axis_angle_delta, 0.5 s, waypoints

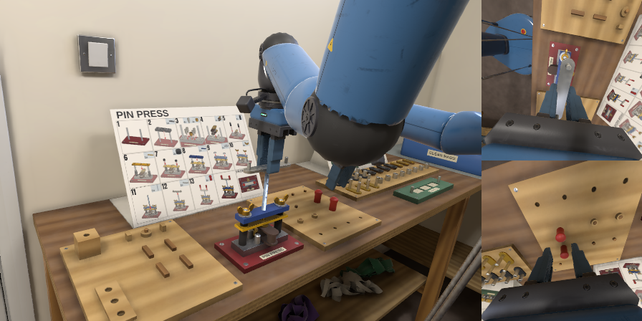R 489 -300 897, 26 -2 -97, 5 100 0, 38. L 463 1 1001, 0 0 -100, 100 -2 0, 21. Base. Camera 2 450 1204, 74 -60 -30, -61 -79 7

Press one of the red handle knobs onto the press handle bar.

right position: 0.0 0.0 -5.7; rotation: 0.89 -0.46 -0.01 0.5; gripper: 0.0
left position: 0.0 0.0 0.0; rotation: 0.02 0.05 -1.00 0.4; gripper: 3.6
base: 0.0 0.0 0.0
